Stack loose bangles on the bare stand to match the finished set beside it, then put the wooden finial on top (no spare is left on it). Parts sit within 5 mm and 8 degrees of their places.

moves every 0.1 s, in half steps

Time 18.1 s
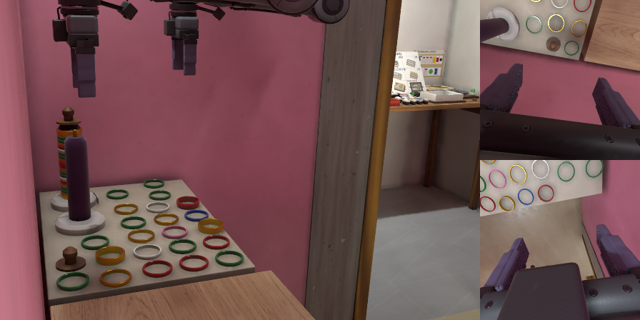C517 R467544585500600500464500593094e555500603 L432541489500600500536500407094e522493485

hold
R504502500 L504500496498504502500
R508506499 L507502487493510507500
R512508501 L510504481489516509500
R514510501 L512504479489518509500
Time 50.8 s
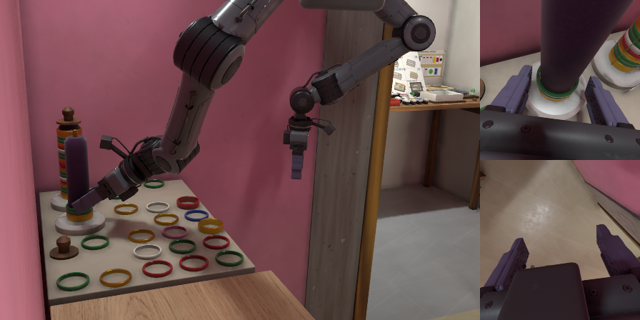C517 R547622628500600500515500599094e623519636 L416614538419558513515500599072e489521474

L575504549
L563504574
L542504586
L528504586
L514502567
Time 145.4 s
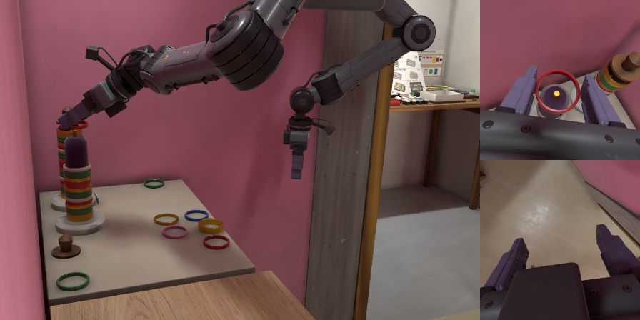C517 R547622628500600500515500599094e623519636 L409567538419558513516500599059e503518457

L502546500
L502558500
L502568502
L500570500
L500554500
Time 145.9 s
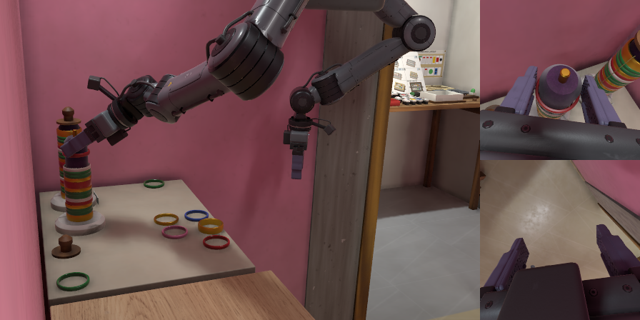C517 R547622628500600500515500599094e623519636 L409584538419558513516500599059e504523462

L500532500
L500514500
hold
hold
L500500500500500500513
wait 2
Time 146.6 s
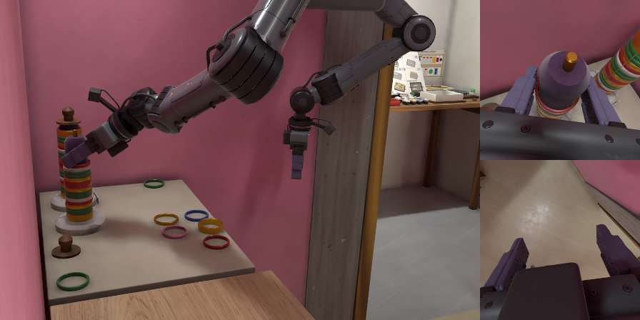C517 R547622628500600500515500599094e623519636 L409588538419558513516500599059e504525463

hold
hold
hold
L508500499
L520500496
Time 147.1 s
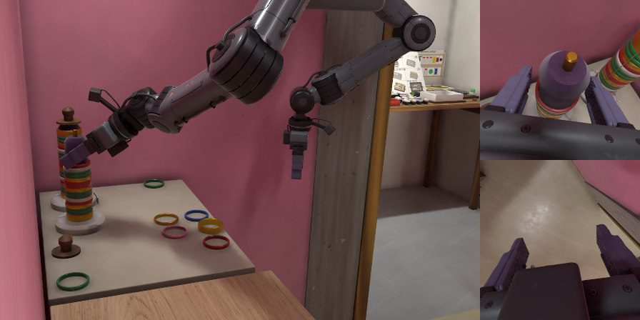C517 R547622628500600500515500599094e623519636 L410588538419558513515500599072e504524463

L542504496
L564514498500502500500
L579526506500504502500
L582538514500508502500
L582546520500510500500
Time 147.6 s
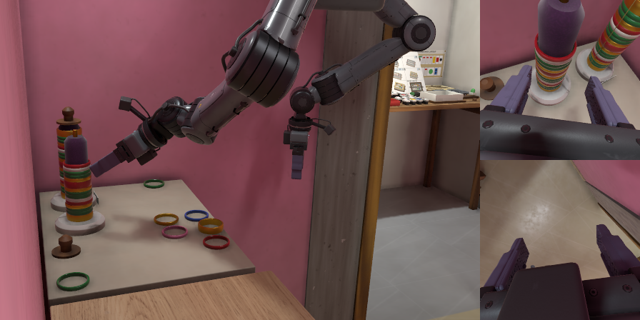C517 R547622628500600500515500599094e623519636 L428593539420557516519500598072e511525460

L581550522500510500500
L579554525500510500500
L579554527500512500500
L575552525500510500500
L571552525500508500500
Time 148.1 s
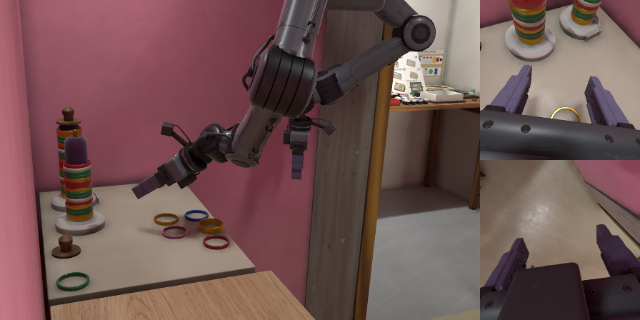C517 R547622628500600500515500599094e623519636 L450608545422557524529500596072e519531464

L558542521500506500500
L542528514500504500500
L523514506
hold
hold
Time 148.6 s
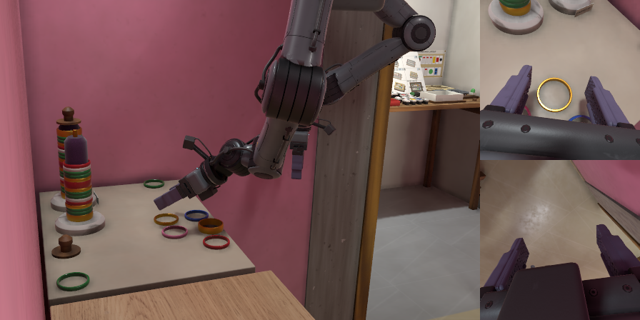C517 R547622628500600500515500599094e623519636 L460615549422557526532500595072e524535467

hold
hold
L496510500
L492524503
L490536505
L492544505
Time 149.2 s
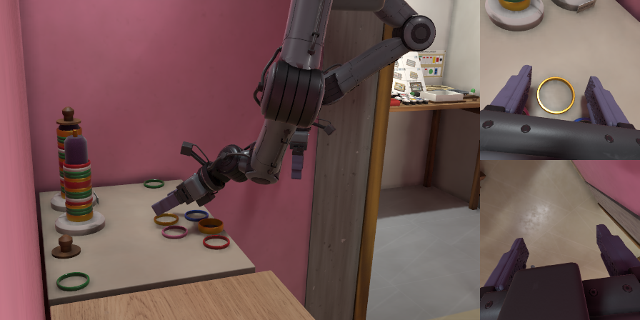C517 R547622628500600500515500599094e623519636 L458619549422557526532500595072e523536470

L496536500
L500522500
L502512500
hold
L500500500
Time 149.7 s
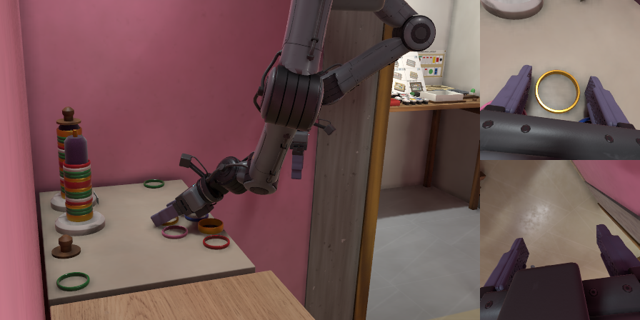C517 R547622628500600500515500599094e623519636 L458625549422557526532500595072e524538473

L500500500500500500482
hold
L500500500
hold
hold
hold
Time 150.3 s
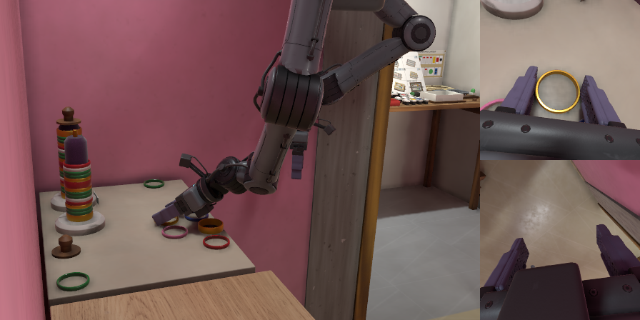C517 R547622628500600500515500599094e623519636 L458625549422557526532500595058e524538473

L500496500
L500486500
L498470498
L486448497500498500500e483480473
L471428493
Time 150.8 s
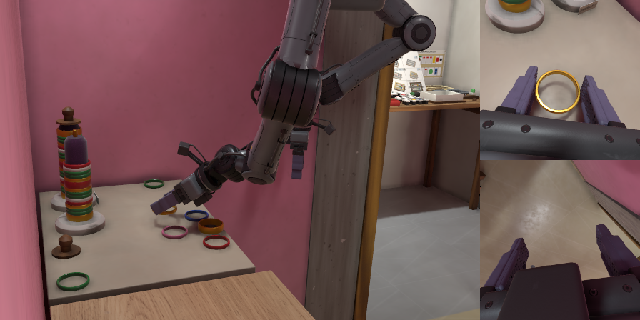C517 R547622628500600500515500599094e623519636 L456616549422557526531500595058e522536470

L459414490500496500500
L455408488500494500500
L451408491500492500500
L447408489500492500500
L445408487500492502500
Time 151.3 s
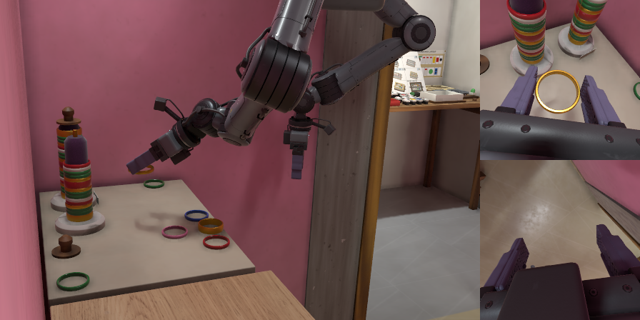C517 R547622628500600500515500599094e623519636 L442590545421558521525500597058e516527460

L444410485500492500500
L443414487500492500500
L438416486500492500500
L432422484500494500500
L426430483500494500500
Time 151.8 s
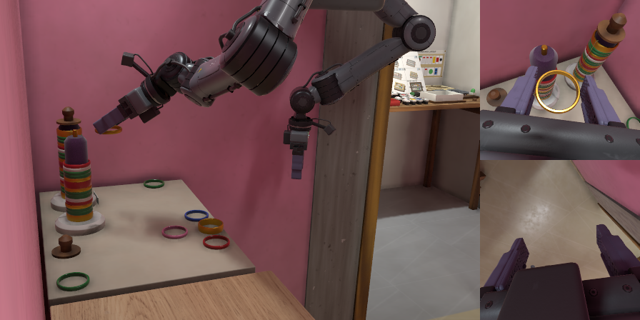C517 R547622628500600500515500599094e623519636 L425567541419557515518500598058e508519455

L424456481500494500500
L426484481500496500500
L445506487502498500500
L465516493
L486514497
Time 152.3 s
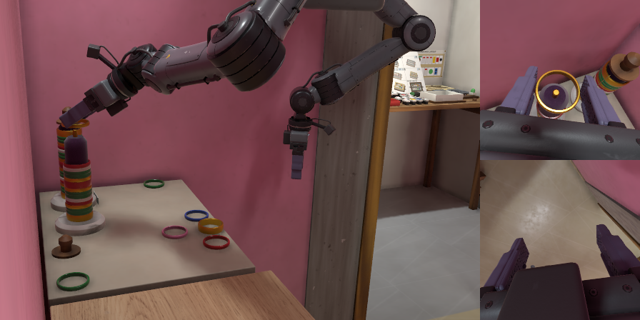C517 R547622628500600500515500599094e623519636 L409566538419558513515500599058e504518457

L496504498
hold
hold
L500512500
L500528500
L502542500
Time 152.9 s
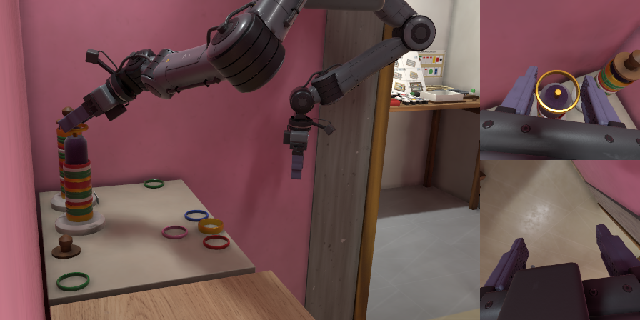C517 R547622628500600500515500599094e623519636 L409569538419557513515500599058e504519458

L502552502
L500560500
L500564500
L500550500
L500528500
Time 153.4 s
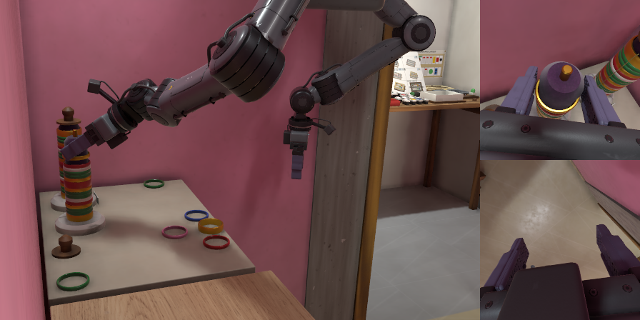C517 R547622628500600500515500599094e623519636 L409584538419557513515500599058e504524462

L500514500
hold
hold
hold
L500498500498500500514
hold
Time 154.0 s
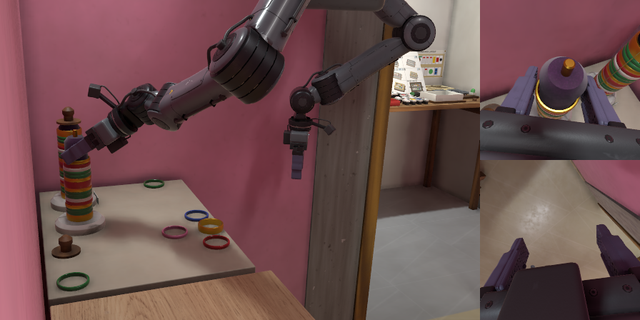C517 R547622628500600500515500599094e623519636 L409586538419558512515500599058e504524463

L500500500
hold
hold
hold
L508500499
L524500496
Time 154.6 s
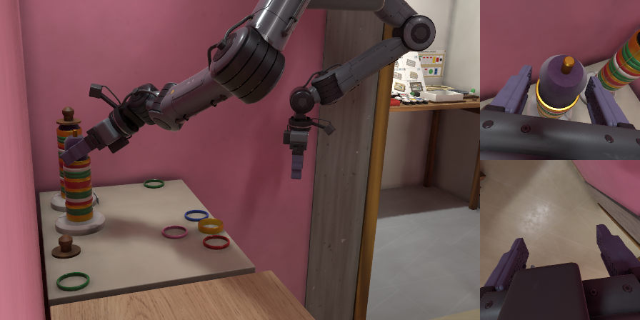C517 R547622628500600500515500599094e623519636 L410586537419557512515500599072e504524463

L544502498500502500500
L564504502502506500500
L576510517500514500500
L576520541500524500500
L562526564500532500500
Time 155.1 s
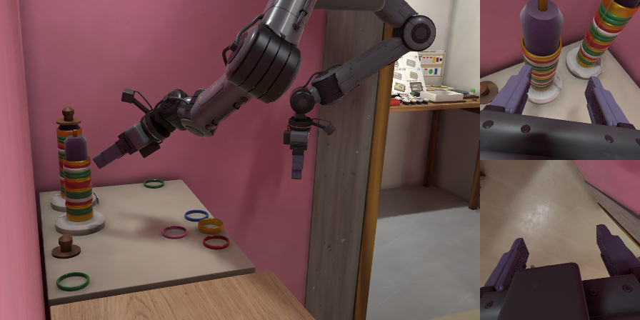C517 R547622628500600500515500599094e623519636 L429589543422558524529500596072e510523458

L546530578500534500500
L530530583500534500500
L520530582500534500500
L514530579502534500500
L510530579502536500500
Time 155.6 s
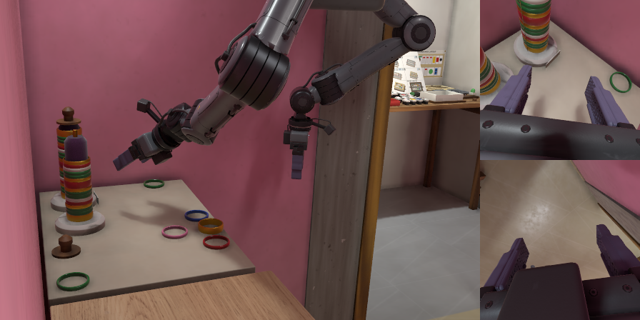C517 R547622628500600500515500599094e623519636 L436598566434557548559500581072e507527465

L510530579500536500500
L506528580500534500500
L506528582500534498500
L506530584500534498500
L508532586500534500500
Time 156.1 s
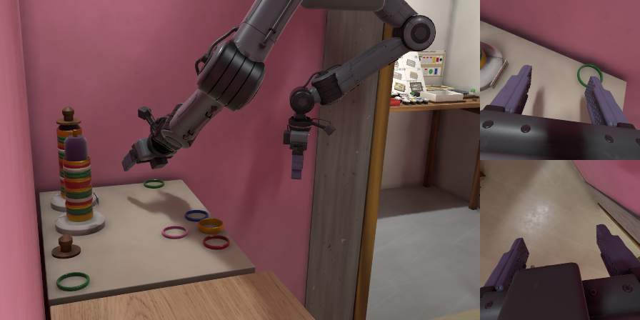C517 R547622628500600500515500599094e623519636 L438606589453557567582500557072e498531479

L513534589500536500500
L514530587500532500500
L517526577500524500500
L518522559500516498500
L514518541
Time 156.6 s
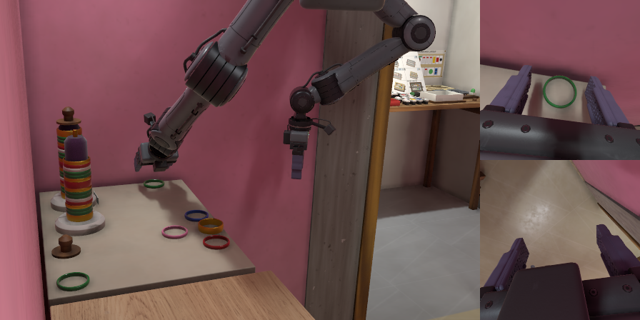C517 R547622628500600500515500599094e623519636 L442614610470557577593500536072e491533498

L508510523
L505504510
hold
hold
hold
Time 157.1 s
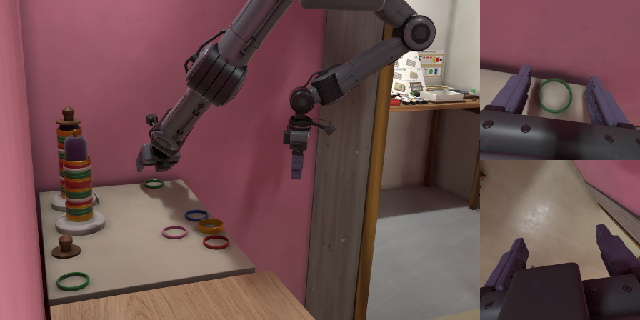C517 R547622628500600500515500599094e623519636 L443615612470557576593499536072e491534501

L500510502
L499522506
L497536508
L497544508
L498536504
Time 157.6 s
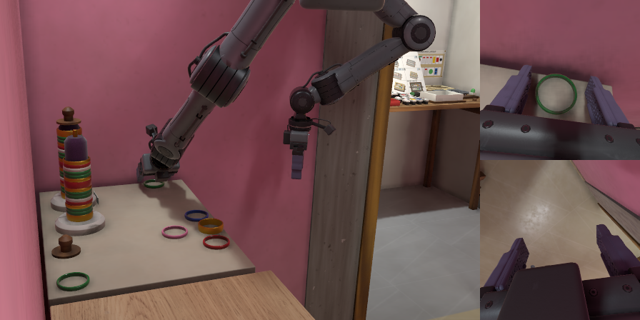C517 R547622628500600500515500599094e623519636 L442623614471557577593499536072e492535508

L498522500498500502500
L498512498
L500504500500500500500
hold
L500498500500500500482
hold
